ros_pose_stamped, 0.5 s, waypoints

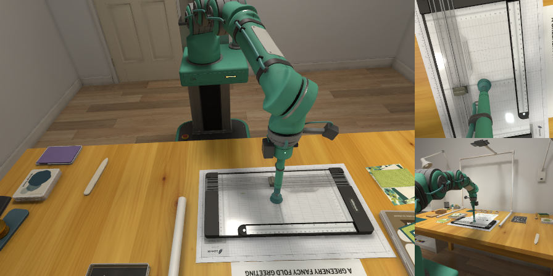R 812 199 11, 3 1 -100, 100 0 3, 40. Camera 1226 66 577, -77 -6 -64, -1 100 -8
pose: {position: {x: 0.8116, y: 0.1986, z: 0.0107}, orientation: {x: 0.706, y: 0.708, z: 0.016, w: 0.009}}
gripper: {position: 0.0400}

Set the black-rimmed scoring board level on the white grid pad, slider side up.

pose: {position: {x: 0.7932, y: 0.1937, z: 0.0757}, orientation: {x: 0.707, y: 0.707, z: 0.015, w: 0.009}}
